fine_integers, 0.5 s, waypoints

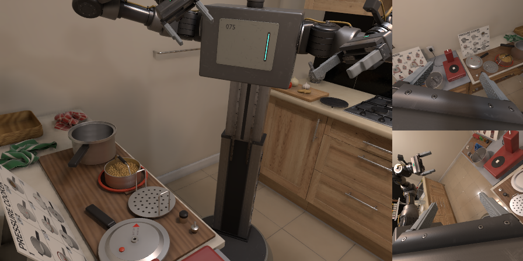R 399 -103 1462, 27 77 -57, 57 -61 -55, 100. L 520 280 1421, 59 -62 -51, -80 -52 -30, 110. Base. Camera 1240 214 1584, -84 -30 -45, -35 93 5
39856,-10298,146219,-21919,-5537,-6537,10000,52003,28040,142148,21343,-14082,14130,11000,0,0,0

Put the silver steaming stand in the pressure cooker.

43300,-8564,142363,-22773,-1481,-3755,9400,51942,28036,142178,21336,-14083,14138,11000,-2,0,0
